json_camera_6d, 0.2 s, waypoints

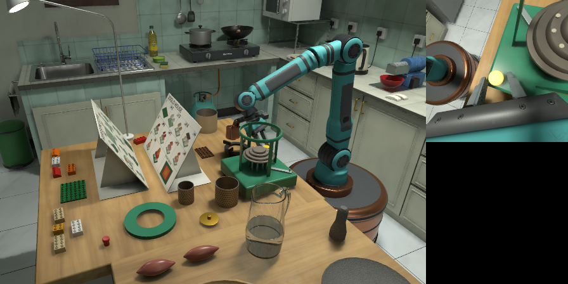R 232 19 1512, 42 90 12, -60 37 -71, 43. Base. Camera 811, 1 -88 -47
{"arm": {"position": [0.232, 0.019, 1.512], "rotation": [0.687, -0.225, -0.691, -0.596, 0.369, -0.713], "gripper": 0.043}, "base": [0.000, 0.000, 0.000]}

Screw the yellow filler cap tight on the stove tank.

{"arm": {"position": [0.233, 0.019, 1.513], "rotation": [0.701, -0.238, -0.672, -0.569, 0.382, -0.729], "gripper": 0.028}, "base": [0.000, 0.000, 0.000]}
